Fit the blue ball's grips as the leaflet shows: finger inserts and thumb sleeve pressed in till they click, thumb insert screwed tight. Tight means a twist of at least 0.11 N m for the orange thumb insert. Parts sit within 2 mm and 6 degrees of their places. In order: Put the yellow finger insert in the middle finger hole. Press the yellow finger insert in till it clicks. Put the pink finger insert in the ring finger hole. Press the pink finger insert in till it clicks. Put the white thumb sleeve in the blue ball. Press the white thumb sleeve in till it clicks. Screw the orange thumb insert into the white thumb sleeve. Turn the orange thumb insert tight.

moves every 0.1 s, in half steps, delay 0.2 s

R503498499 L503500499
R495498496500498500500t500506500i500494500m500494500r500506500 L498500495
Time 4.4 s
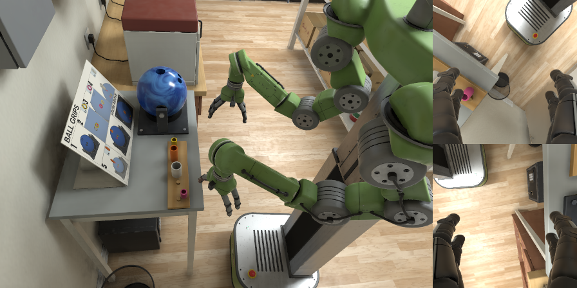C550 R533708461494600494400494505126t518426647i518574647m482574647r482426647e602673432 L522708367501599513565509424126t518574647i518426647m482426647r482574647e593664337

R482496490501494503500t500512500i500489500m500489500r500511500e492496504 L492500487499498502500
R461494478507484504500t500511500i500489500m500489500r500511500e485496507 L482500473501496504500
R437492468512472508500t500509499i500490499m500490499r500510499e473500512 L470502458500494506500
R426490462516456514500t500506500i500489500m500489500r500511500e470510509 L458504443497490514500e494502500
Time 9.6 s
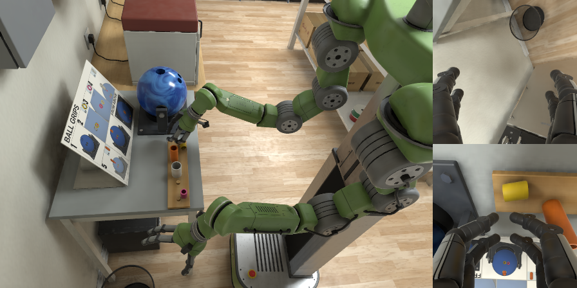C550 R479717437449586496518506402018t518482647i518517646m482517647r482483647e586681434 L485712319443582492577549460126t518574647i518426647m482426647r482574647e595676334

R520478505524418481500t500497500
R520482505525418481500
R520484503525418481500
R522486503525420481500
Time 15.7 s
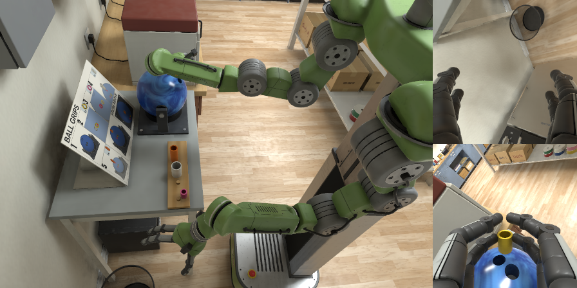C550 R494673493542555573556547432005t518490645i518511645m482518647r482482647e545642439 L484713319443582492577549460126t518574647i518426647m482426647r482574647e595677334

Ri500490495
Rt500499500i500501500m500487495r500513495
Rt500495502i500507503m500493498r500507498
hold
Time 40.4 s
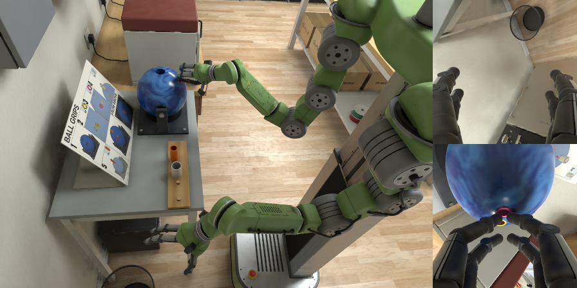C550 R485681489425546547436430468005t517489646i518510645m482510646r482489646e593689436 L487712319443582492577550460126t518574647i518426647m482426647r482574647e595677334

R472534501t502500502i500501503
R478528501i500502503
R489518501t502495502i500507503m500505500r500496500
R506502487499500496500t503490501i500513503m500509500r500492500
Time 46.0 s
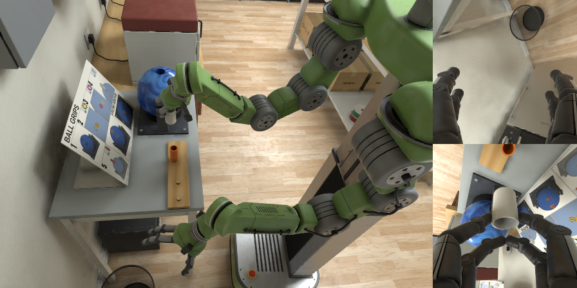C550 R476667431469584545418500443032t519477646i518525646m482507641r482494641e554663419 L485712319443582492577549460126t518574647i518426647m482426647r482574647e595677334

R475458616499486502500
R475466618502488501500
R473472617502488501500
R472480619502490501500
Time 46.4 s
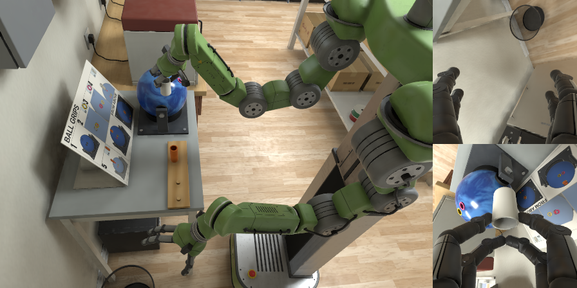C550 R469657456464584541425500434032t519477646i518525646m482507641r482494641e548659430 L485712319443582492577549460126t518574647i518426647m482426647r482574647e595677334

R474488614501494503500
R478498602501496503500
R484506577
R491512545499498502500
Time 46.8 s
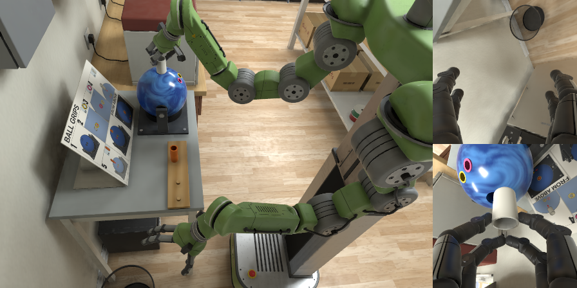C550 R463654481461584539430500429032t519477646i518525646m482507641r482494641e541656444 L485712319443582492577549460126t518574647i518426647m482426647r482574647e595677334

R495510520
R501504504
hold
hold
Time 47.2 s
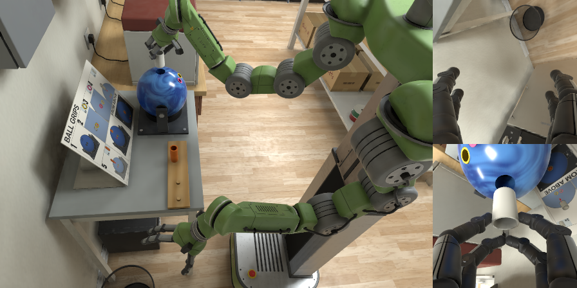C550 R460656491460584538431500428032t519477646i518525646m482507641r482494641e539655451 L485712319443582492577549460126t518574647i518426647m482426647r482574647e595677334

hold
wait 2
R503498497
hold
hold
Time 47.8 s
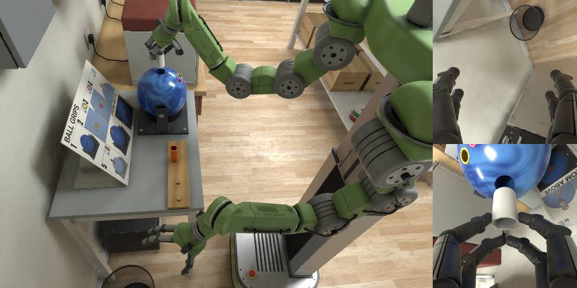C550 R460656491460584538431500428032t519477646i518525646m482507641r482494641e540656451 L485712319443582492577549460126t518574647i518426647m482426647r482574647e595677334

hold
R503508497502500501500
R505518498
R505520498501500503500
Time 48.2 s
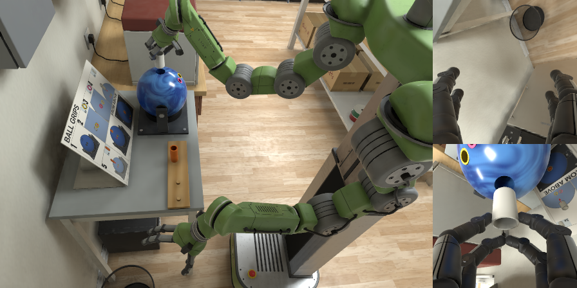C550 R460656490460583538431500428032t519477646i518525646m482507641r482494641e540656451 L485712319443582492577549460126t518574647i518426647m482426647r482574647e595677334

R503520497
R503518499
R503516499
R504516499
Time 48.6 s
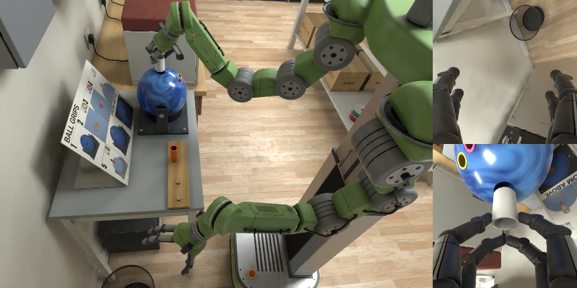C550 R460661490459583539431500428032t519477646i518525646m482507641r482494641e542659450 L485712319443582492577549460126t518574647i518426647m482426647r482574647e595677334

R503518499
R503524499
R503528499
R503528499
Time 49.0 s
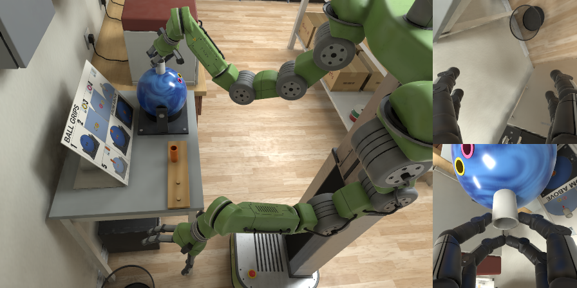C550 R460665490459583539431500428032t519477646i518525646m482507641r482494641e543662449 L485712319443582492577549460126t518574647i518426647m482426647r482574647e595677334

R503522499
R504512499
hold
R503498499
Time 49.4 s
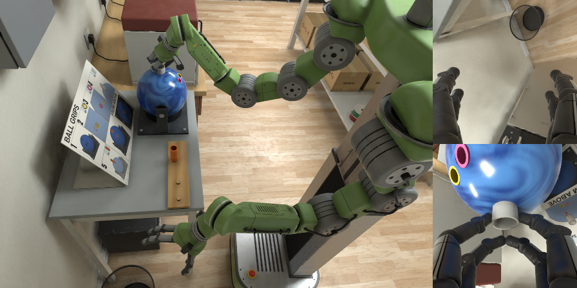C550 R460671490459583539431500428032t519477646i518525646m482507641r482494641e546665449 L485712319443582492577549460126t518574647i518426647m482426647r482574647e595677334

hold
Rt500511497i500483494m500498499
Rt500504499i500494499m500499500r500501500
Rt500499500i500501500m500501500r500499500
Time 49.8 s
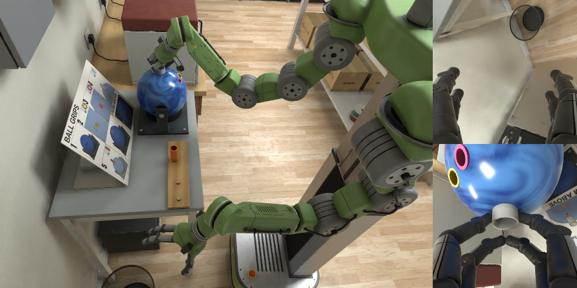C550 R461672490459583539431500428032t519477646i518525647m482507641r482494641e546665449 L485712319443582492577549460126t518574647i518426647m482426647r482574647e595677334

hold
Rt500498500i500502500m500502500r500498500
Rt500498500i500502500m500503500r500497500
Rt500494500i500505500m500509502r500491502
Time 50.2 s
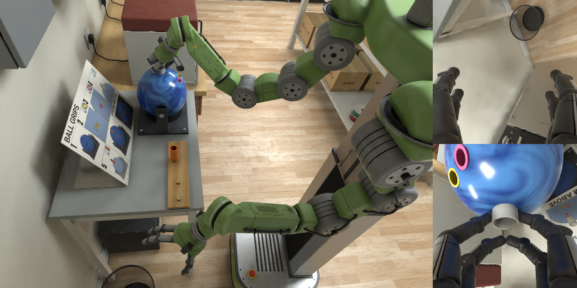C550 R461672490459583539431500428036t519475647i518527647m482508641r482493641e546665449 L485712319443582492577549460126t518574647i518426647m482426647r482574647e595677334

Rm500516504r500483504
Rt500497500i500502500m500516504r500483504
Rm500512503r500487503
Ri500499500m500507502r500492502
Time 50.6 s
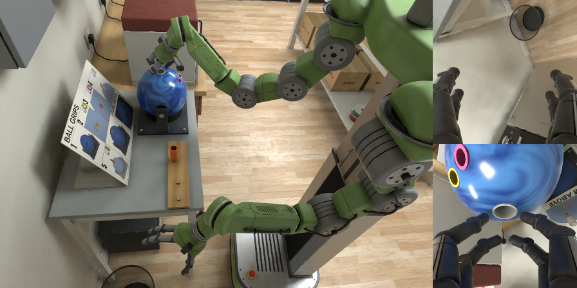C550 R461672490459583539431500428045t519470647i518531647m482517643r482484643e546665449 L485712319443582492577549460126t518574647i518426647m482426647r482574647e595677334

Rm500504501
hold
R503492499
R503486499t500503500i500497500m500497500r500503500
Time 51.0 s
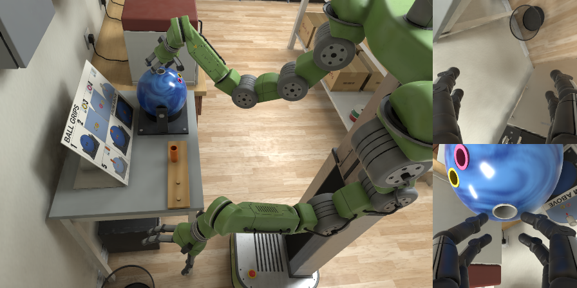C550 R461672490459583539431500428046t519469647i518531647m482529647r482471647e546665449 L485712319443582492577549460126t518574647i518426647m482426647r482574647e595677334

R503484499t500505500i500494500m500495500r500505500
R503486499t500505500m500495500r500505500
R503494499t500505500i500494500m500495500r500505500
R503502499t500505500i500494500m500495500r500505500
